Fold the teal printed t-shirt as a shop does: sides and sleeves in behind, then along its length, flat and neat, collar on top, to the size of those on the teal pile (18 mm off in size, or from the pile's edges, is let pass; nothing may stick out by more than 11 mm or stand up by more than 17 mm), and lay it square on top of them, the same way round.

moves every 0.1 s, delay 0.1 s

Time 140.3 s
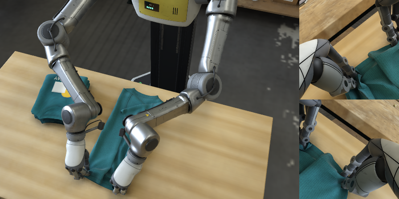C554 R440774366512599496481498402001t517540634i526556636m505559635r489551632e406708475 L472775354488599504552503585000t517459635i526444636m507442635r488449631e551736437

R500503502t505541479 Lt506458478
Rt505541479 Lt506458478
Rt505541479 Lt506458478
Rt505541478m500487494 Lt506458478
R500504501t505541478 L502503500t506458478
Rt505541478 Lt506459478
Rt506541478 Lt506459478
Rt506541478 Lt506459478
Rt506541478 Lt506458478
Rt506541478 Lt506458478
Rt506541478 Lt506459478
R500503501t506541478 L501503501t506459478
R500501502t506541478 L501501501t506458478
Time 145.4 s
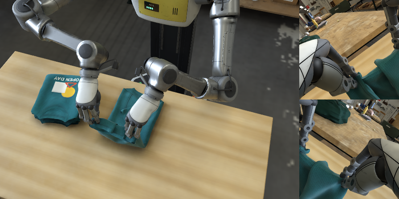C554 R451733397507597476480478404000t517542635i526555636m506557635r489551632e384693492 L483733385479597487548522585000t517459635i526443636m508442635r489449631e569744441

Rt506541477 Lt506459478
Rt506541477 Lt506459478
Rt506542477 Lt506459478
Rt506542477 Lt506459478
Rt506541477 Lt506459478 B496500500
Rt506541477 Lt506459478 B484500500
R501498502499500500500t506541477 Lt506459478 B468500500
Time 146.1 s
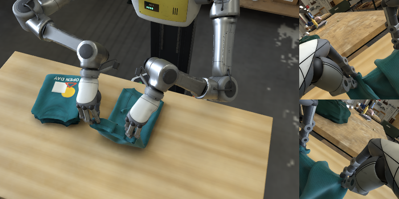C554 R452734398507597477480479404000t517542635i526555636m506557635r489551632e385693494 L484734386479597488548521585000t517459635i526443636m508442635r489449631e570744444

Rt506542477 Lt506459478 B455500501
Rt506541477 Lt506459478 B449500501
Rt506541477 Lt506459478 B451500500
Rt506541477 Lt506459478 B459500500
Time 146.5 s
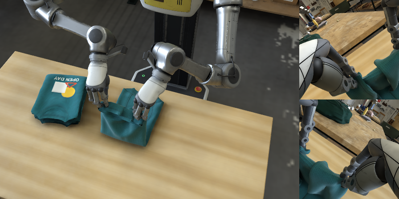C554 R459732420507597475480477405000t517542635i526555636m506557635r489551632e391694514 L491732408479597487547522585000t517459635i526443636m508442635r489449631e576744463

Rt506541477 Lt506459478 B474500500
Rt506541477 Lt506459478 B490500500
Rt506541477 Lt506459478
Rt506541477 Lt506459478
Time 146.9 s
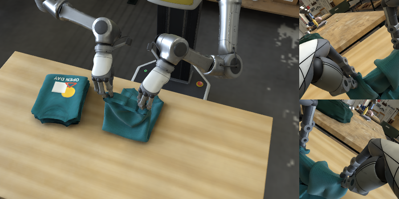C554 R460734424507597476480478405000t517542635i526555636m506557635r489551632e394694520 L492734412479597487547521585000t517459635i526443636m508442635r489449631e578744470

Rt506541477 Lt506459478
Rt506541477 Lt506459478
Rt506541477 Lt506459478
Rt506541477 Lt506459478
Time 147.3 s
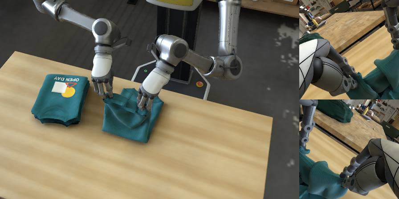C554 R461733425507597476480477405000t517542635i526555636m506557635r489551632e393694520 L493733413479597487547522585000t517459635i526443636m508442635r489449631e578744470

Rt506541477 Lt506459478
Rt506541477 Lt506459478
Rt506541477 Lt506459478
Rt506541477 Lt506459478
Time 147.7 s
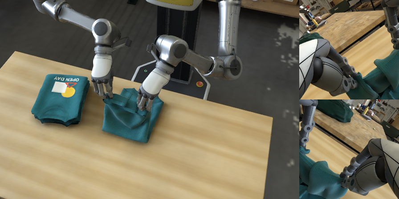C554 R460733425507597476480478405000t517542635i526555636m506557635r489551632e393694520 L492733413479597487547522585000t517459635i526443636m508442635r489449631e578744470

Rt506541477 Lt506459478
Rt506541477 Lt506459478
Rt506541477 Lt506459478
Rt506541477 Lt506459478
R502499503498500500500t506541477 L502499503498500501500t506459478
R502498505497500501500t506541477 L503498505497499502500t506459478
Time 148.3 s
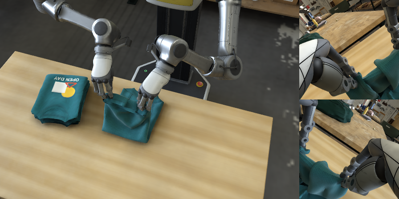C554 R460733425507597475480477405000t517542635i526555636m506557635r489551632e393694520 L493733413479597487547522585000t517459635i526443636m508442635r489449631e579745470

R503498506495501501500t506541477 L504498507496499502500t506459478
R504498507494501501500t506541478 L504498508495499503500t506459478m498513494
R505499510493500502500t506541478 L505498510493499504500t506459478
R505498511491500502500t506541478 L506499512491499504500t506459478
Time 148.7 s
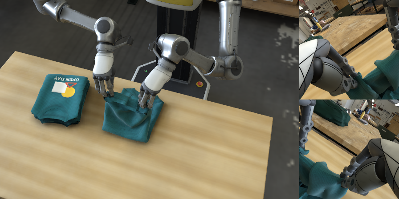C554 R462733427506595468480470407000t517542635i526555636m506557635r489551632e392698522 L494733415475595480545530584000t517458635i526443636m508441635r489449631e582749473

R506498513490501502500t506541478 L506498514490498505500t506459478
R507500515490501502500t506541478 L507500516491498505500t506459478
R508504517493500502500t506541478 L507504517494499504500t506459478
R508508518496500501500t506541478e500512505 L507507518496499502500t506459478
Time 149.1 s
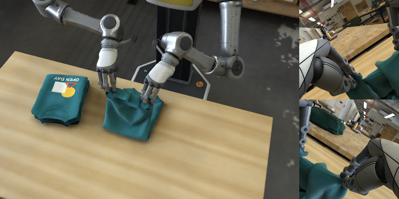C554 R464732432503589455480456412000t517542635i526555636m506557636r489551632e392705525 L496733421470589467541544580000t517458635i526443637m507441636r489449631e586756481

R507509518497501501500t506541478e500510504 L507509518497499501500t506459478
R507510517497500501500t506541478 L507510518498500501500t506459478
R507511517497500501500t506541478 L507510517498500502500t506459478
R507511516497500501500t506541478 L506511516497499502500t506459478
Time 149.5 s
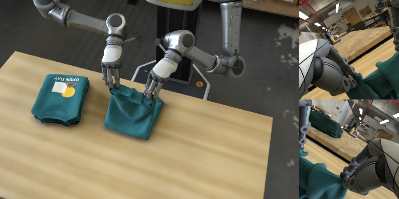C554 R467736439501587451481452415000t517542635i526555636m506557636r489551632e392710527 L499736428468587463539548579000t517458635i526443637m507441636r489449631e590762489

R506513516t506541478 L506513516497499501500t506459478
R506514515498500500500t506541478 L506514515498500501500t506459478
R505514514497500500500t506541478e503514506 L505514514498500501500t506459478
R505515513497501501500t506541478e502513505 L505515513498500501500t506459478
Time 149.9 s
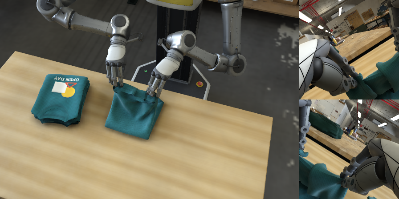C554 R469742446501585447481449416000t517542635i526555636m506558636r489551632e393717530 L501742434467585459537552577000t517458634i526443637m507441636r489449631e593767498

R505515512t506541478 L505516512498500501500t506459478
R505517512498500500500t506541478 L505516511498499501500t506459478e511508519
R504517511498500500500t506541478 L504517511498499501500t506459478
R504518510498500501500t506541478 L504518510t506459478
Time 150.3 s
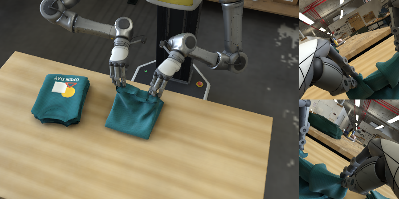C554 R471749451500583444481445418000t517542635i526555636m506558636r489551632e394723533 L503749439466583456536555576000t517458634i526443637m507441636r489449631e598771506

R504518508t506541478 L504518509499500501500t506459478
R503518507499500500500t506541478 L503518507498500501500t506459478
R502519507499500500500t506541478e502510506 L502518506t506459478
R502518506t506541478e502508504 L502518506t506459478
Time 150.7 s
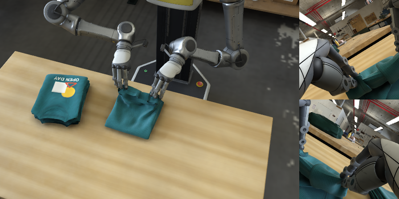C554 R472757454499582443481444420000t517542635i526556636m506558636r489551632e395729536 L504757442465582454535557575000t517458634i526443637m507441636r489449631e601774515

R502517504499500500500t506541478e503508504 L502517504t506459478
R501515503t506541478 L501515503499500501500t506459478
R501511502t506541478 L501512502t506459478
R501509501t506541478 L501509501t506459478
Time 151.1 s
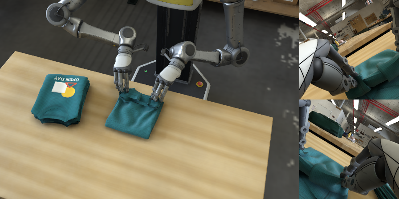C554 R472764455499581442481443420000t517542635i526556636m506558636r489551632e396732538 L504764444465581454535557574000t517458635i526443637m507441636r489449631e603775521

R501507501t506541478 L501507501t506459478
R501505501t506541478 L501504501t506459478
Rt506541478 L500501501t506459478
Rt506541478 Lt506459478
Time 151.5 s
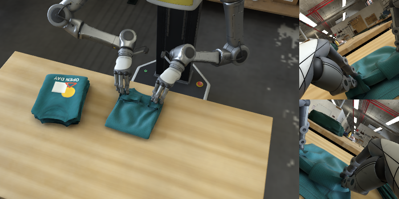C554 R472767455499581442481443420000t517542635i526556636m506558636r489551632e397734539 L505767444465581453535558574000t517458635i526443637m507441636r489449631e603776522

Rt506541478 Lt506459478
Rt506541478 Lt506459478
R500498500t506541478 Lt506459478
R499496499t506541478 L500496499t506459478
R499493498501500500500t506541478 L500493498501500500500t506459478
R499489497t506541478 L499490497502500499500t506459478e498495484
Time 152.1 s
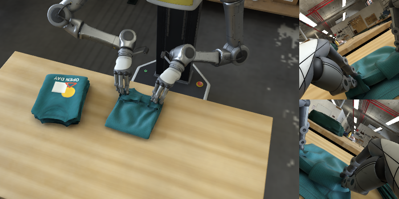C554 R472767455499582442481443420000t517542635i526556636m506558636r489551632e396733538 L504766443465581454535557574000t517458635i526443637m507441636r489449631e603775521

R499486496502500500500t506541478 L499487496502500499500t506459478
R498483494502500500500t506541478e496486491 L498483494502501499500t506459478
R497481492503500500500t506541478 L497481492503501498500t506459478
R495478489503500500500t506541478 L496478489503500498500t506459478
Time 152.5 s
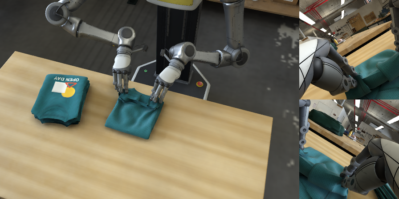C554 R471761452500583445481445418000t517542635i526556636m506558636r489551632e395727535 L504761441466583457536554576000t517458635i526443637m507441636r489449631e601773512

R495476487504500499500t506541478 L495476487503500498500t506459478
R495476486504500499500t506541478e496478488 L495475486504501498500t506459478
R495475485504500499500t506541478e497476487 L495476485504501498500t506459478
R495476484505501499500t506541478e497476487 L495477484504500498500t506459478
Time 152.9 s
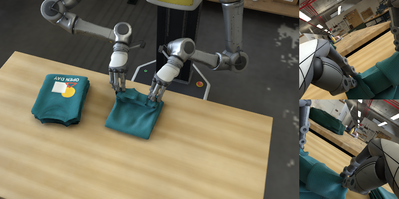C554 R469751446501586450481451415000t517542635i526556636m506558636r489551632e393718530 L501751435468587462539549578000t517458635i526443637m507441636r489449631e595768499

R494477483505501499500t506541478e498477488 L494478483505499498500t506459478
R494479482505500499500t506541478e498477489 L493479482505500498500t506459478
R493480481505500499500t506541478e499478490 L493479482504500497500t506459478
R493482480505500499500t506541478e500479490 L494481480504500497500t506459478
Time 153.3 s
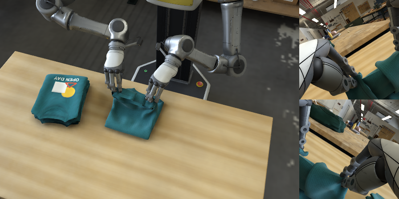C554 R466742439502590457480458411000t517542635i526555636m506557636r489551632e393709525 L498743427471590468540542582000t517458635i526443637m507441636r489449631e588760486

R493483479505500499500t506541478e501480490 L493483479505500498500t506459478
R492485478505500499500t506541478e502481490 L492485478505500498500t506459478
R492486477505500499500t506541478e503483490 L492486477504500498500t506459478
R492488476505500499500t506541478e505485489 L492488476504500498500t506459478
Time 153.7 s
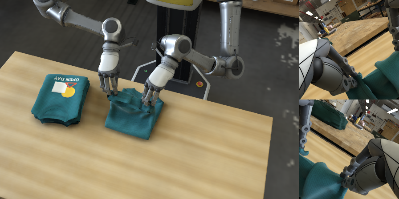C554 R463736429503593465479466408000t517542635i526555636m506557636r489551632e393700521 L495736418474593475541534585000t517458635i526443637m507441636r489449631e582752476

R492488476504500498500t506541478e505486490 L492490476504500497500t506459478
R491490476504500498500t506541478e506485489 L492491475505500497500t506459478
R491494476505500499500t506541478 L492493475505499498500t506459478
R491496475504500499500t506541478 L491496475504499499500t506460478
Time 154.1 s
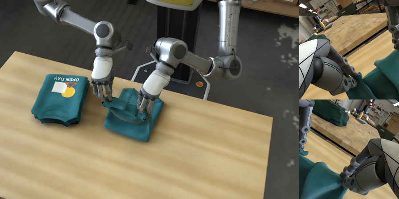C554 R459733418506596472478474406000t517542635i526555636m506557636r489551632e396694517 L492733407478596483543525587000t517457635i526443637m507441636r489449631e576743468

R492498476503500499500t506541478 L492499476503500499500t506460478
R492500478503501500500t506541478 L493501479502500498500t505460478
R494501481503501500500t506541478 L493501482501500499500t505460478
R495502485t506541478 L494502485501500499500t505460478
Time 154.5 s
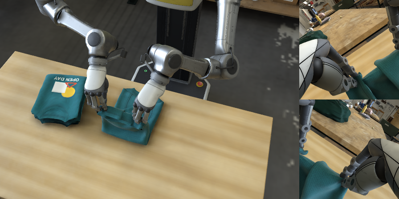C554 R456733408507597478478480405000t517542635i526555636m506557635r489551632e400692512 L488733397481597488543519588000t517457635i526443637m507441636r489449631e571736464

R496502489501500499500t506541478 L496502488t505460478
R497501492t506541478 L497501492501500500500t505460478
R498500495500500500500t506541478 L499501495t505460478
Rt506541478 Lt505460478
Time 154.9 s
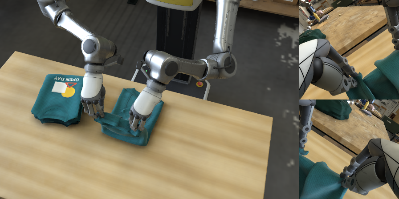C554 R454734403508598480478482404000t517542635i526555636m506557635r489551632e402692510 L486734392481598490543517589000t517457635i526443637m507441636r489449631e569734463

Rt506541478 Lt505460478
Rt506541478 Lt505460478
R500499501t506541478 Lt505460478
Rt506541478 Lt505460478
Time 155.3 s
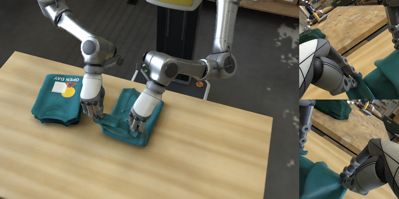C554 R454734403508598480478482404000t517542635i526555636m506557635r489551632e402692510 L486734391481598490543517589000t517457635i526443637m507441636r489449631e569734463

Rt506541478 Lt505460478
Rt506541478 Lt505460478
Rt506541478 Lt505460478
Rt506541478 Lt505460478
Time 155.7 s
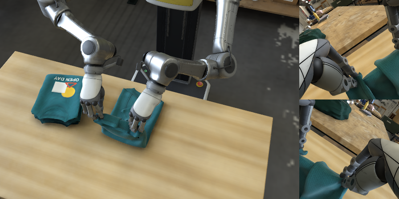C554 R454734403508598480478482404000t517542635i526555636m506557635r489551632e402692510 L486734391481598490543517589000t517457635i526443637m507441636r489449631e569734463

Rt506541478 Lt505460478
Rt506541478 Lt505460478
Rt506541478 Lt505460478
Rt506541478 Lt505460478
Rt506541478 Lt505460478
Rt506541478 Lt505460478
R502499503t506541478 L501499503t505460478
R503500506t506541478 L502500506499500500500t505460478
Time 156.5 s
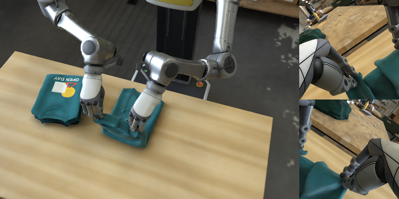C554 R454734403508598480478482404000t517542635i526555636m506557635r489551632e402692510 L486734391481598490543517589000t517457635i526443637m507441636r489449631e569734463

R503501509499500501500t506541478 L504500509498500501500t505460478
R504501512498500501500t506541478e497502503 L504500512498500501500t505460478
R505502514497500500500t506541478e494504507 L505502514498500501500t505460478
R506504517497500500500t506541478 L506504516497500501500t505460478
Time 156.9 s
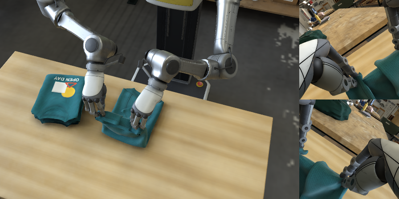C554 R455735407507597477478479405000t517542635i526555636m506557635r489551632e400693512 L488735396480597487543521588000t517457635i526443637m507441636r489449631e572738465

R507506519497500501500t506541478 L507504519497500501500t505460478
R508506521496500501500t506541478 L508505521496500502500t505460478
R508507521495500501500t506541478 L508507521496500502500t505460478e514516512
R508509521495500501500t506541478 L508508521496500502500t505460478
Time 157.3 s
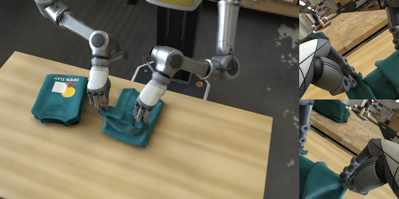C554 R458738415506596471478473406000t517542635i526555636m506557636r489551632e397698517 L491738404478596481542527587000t517457635i526443637m507441636r489449631e577746470

R508509520496499501500t506541478 L507509521496500502500t505460478
R508510520496499501500t506541478 L507510520495500503500t505460478
R507511520495500502500t506541478e497515509 L507511520495501503500t505460478
R507512520495500502500t506541478e497514509 L508512519496501502500t505460478
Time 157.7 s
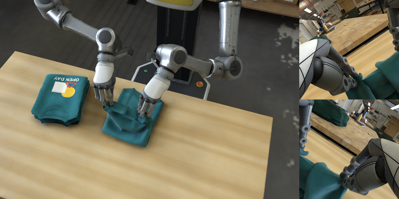C554 R461742424504593464479466408000t517542635i526555636m506557636r489551632e395705521 L493742412474593474541535584000t517457635i526443637m507441636r489449631e583754478

R508512519495500501500t506541478 L508512518496500502500t505460478
R507513518495500501500t506541478 L507513518495500502500t505460478
R507514517495500501500t506541478 L506514518495500502500t505460478
R507515517495500501500t506541478 L506515517495500503500t505460478
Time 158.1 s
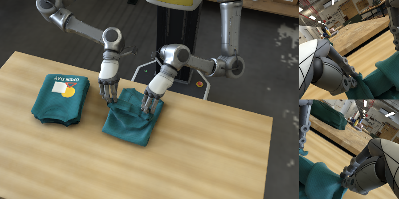C554 R464748431502590457480458411000t517543635i526555636m506557636r489551632e394713526 L496748420471590467540542581000t517457634i526443637m507441636r489449631e588761487

R506516517495500501500t506541478 L506515516495500503500t505460478
R506517516495500502500t506541478e502518509 L506516516496500502500t505460478
R506517515495500502500t506541478e502517509 L506517516496500502500t505460478
R506517515495500501500t506541478e503519510 L506517515495500502500t505460478
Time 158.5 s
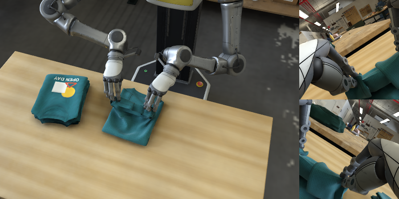C554 R466755437500587450481451415000t517543635i526555636m506557636r489551632e395721530 L498755426468587461538549578000t517457634i526443637m507441636r489449631e593768498

R506516515495500501500t506541478e503519511 L506517515496500502500t505460478
R505517515496500501500t506541478m500487493e503517510 L505517515497500502500t505460478
R504516513497500501500t506540478e503514509 L504515513497500502500t505460478
R504513511497500500500t506541478e503512508 L504513511497500502500t505460478
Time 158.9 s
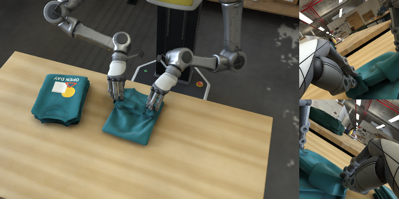C554 R468762443499583445481446418000t517543635i526555636m509557635r489551632e396728535 L500762432466583457537554575000t517457634i526443637m507441636r489449631e597773509

R503510509497500500500t506541478 L504511509t505460478
R503509508t506541478 L503510507498500501500t505460478
R502507505499500501500t506541478 L502507505t505460478
R502505504t506541478 L502504504t505460478
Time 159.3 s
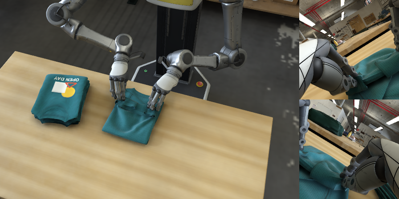C554 R469766446499582442482443420000t517543635i526555636m510557635r489551632e397732537 L501766435465582454536557574000t517457634i526443637m507441636r489449631e598775515

R501502503499500500500t506541478 Lt505460478
Rt506541478 Lt505460478
Rt506541478 Lt505460478
Rt506541478 Lt505460478
Rt506541478 Lt505460478
Rt506541478 Lt505460478
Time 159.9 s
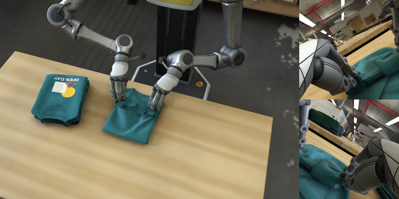C554 R469767447499581442482443420000t517543635i526555636m510557635r489551632e397733538 L501767435465582454536557574000t517457634i526443637m507441636r489449631e599775516

R501499502t506541478 L501500502t505460478
R502500503t506541478 L502501504499501501500t505460478
R503501505t506541478 L502502506t505460478
R503501506t506541478 L503502506t505460478
R502501506t506541478 L502501506t505460478
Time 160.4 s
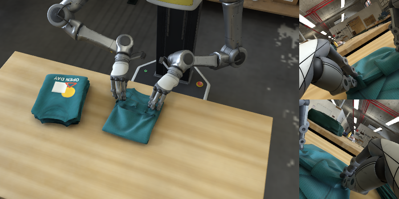C554 R469767448499581442482443420000t517543635i526555636m510557635r489551632e397734539 L502768437464581454536558573000t517457634i526443637m507441636r489449631e600775519

R502501504t506541478 L501501505t505460478
Rt506541478 Lt505460478
Rt506541478 Lt505460478
Rt506541478 Lt505460478
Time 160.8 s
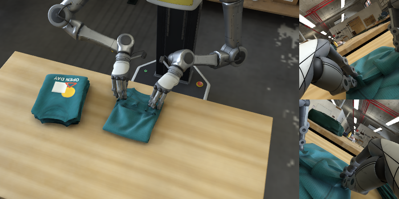C554 R470768449499581442482443420000t517543635i526555636m509557635r489551632e397735539 L502768438464581454536558573000t517457634i526443637m507441636r489449631e600776520

Rt506541478 Lt505460478
Rt506541478 L501499501t505460478
Rt506541478 Lt505460478
Rt506541478 Lt505460478
Rt506541478 Lt505460478
Rt506541478 Lt505460478
Rt506541478 Lt505460478
Rt503530486i495484493m497495497r500508502 Lt503470486i495518493m499505497r500492502
Rt497496500i501515502m498517502r500530504 Lt497505500i500487502m499481502r500469504
Rt493461501i499544502m501542501r500549500 Lt493539501i500459501m499461501r500451501
Rt492451499i498548499m499546499r500538498 Lt492549499i499452499m499458499
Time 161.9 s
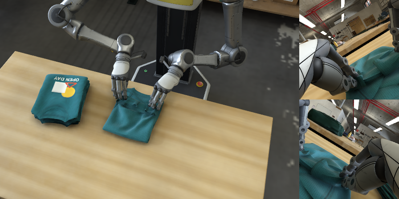C554 R470768449499581442482443420006t517542634i528563637m508568637r488572635e397735539 L502768438464581454536558573008t517459634i526439638m507430637r488428635e600776520

Rt494460498 Lt494540497i499466497
Rt498483497i498513497m498511498r500511498 Lt498516497i499482496r500490497
Rt499490498 Lt499509498i500487496m500497499
Rt499491498 Lt499508499
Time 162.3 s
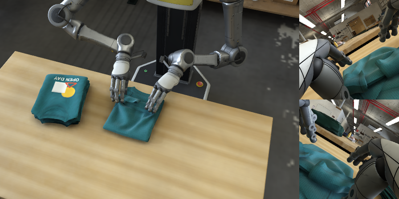C554 R470767449499581442482443420089t510501635i525606636m507607635r488605632e397734539 L502768438464581454536558573087t510500634i525399638m506394636r488395632e600775519

Rt499490498 Lt499508499
Lt499508499
Rt499489498 Lt499509498i500495498
hold
Rt498489497 Lt499509497
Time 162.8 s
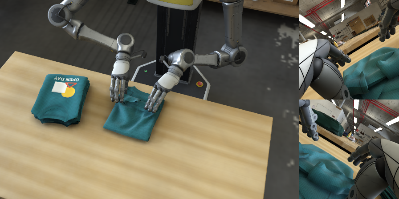C554 R470767449499581442481443420092t510498634i525606636m507607635r488607632e397734539 L502768438464581454536558573092t510502634i525394637m506394635r488393631e600775519

Lt499509497
R500502501501500500500t498489497 Lt499509498
R500501501502499500500t498489497 L501501500502500499500t499509498
R500500501503499500500t498489497 L500500500504500498500t499509498
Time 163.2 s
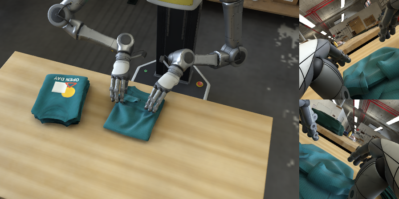C554 R470767449500582443482444419095t510496634i525606636m507607635r488607632e397734539 L502767438464582455536556574094t510504634i525394637m506394635r488393631e600775518

R500500500505499499500 L500499500504501497500
R500498499506499499500e497489493 L500497499505501497500e501493481
R500496499507499499500 L500496499507501496500
R500496499508499499500t500497500 L500496500508501496500t500501500
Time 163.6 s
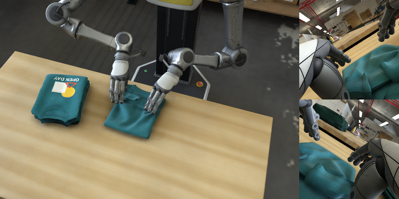C554 R470767449502587451482452414103t508487631i525606636m507607635r488607632e396730536 L502767438468587463540548578101t509511632i525394637m506394635r488393631e600773511

R500495499509498499500t501504501 L500494500508501496500t500496501
R501494499509498498500t501508502 L499494500508502495500t501494502
R501494498509498498500t501508502 L499495500508502495500t501494501
R500495499509499499500 L499495499508501495500
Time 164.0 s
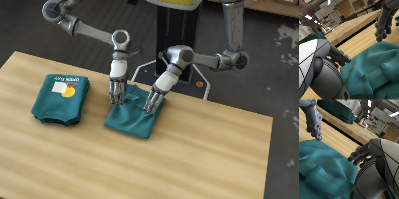C554 R470766448505593464483465408097t509494633i525606636m507607635r488607632e394724533 L502766438473593475544536582096t509506633i525394637m506394635r488393631e598769503

R500495499508499499500 L499495499508501496500t500498500
R501495499508498498500 L499495499508501496500
R501495499509498498500e498482490 L500495500507501495500
R500495499509499499500e498480489 L500495500507501495500
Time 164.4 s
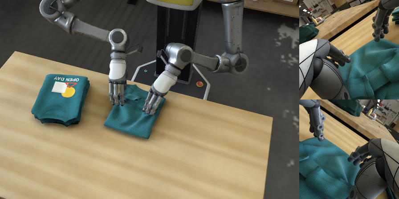C554 R470764448508597476485478404095t510495634i525606636m507607635r488607632e393718530 L502764438479597486547523585094t510504633i525394637m506394635r488393631e594766496

R500495498509499499500 L499495499508501496500
R501496498509498498500 L499495499508502496500
R501495499509498498500 L499495499508502495500
R500495499508499499500 L500495500507501496500
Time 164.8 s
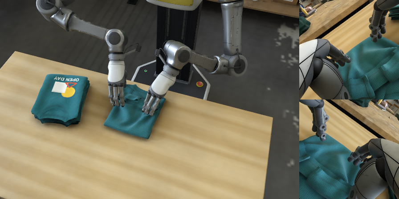C554 R470763448511599490487491401095t510495634i525606636m507607635r488607632e393711526 L501763437485599498551509586094t510504633i525394637m506394635r488393631e591762489

R500496499506499499500 L500496500506501497500
R501497500505499499500 L500497500505501497500
R501497500504499499500 L500498500503500498500
R500498501502500500500 L500498500501500499500
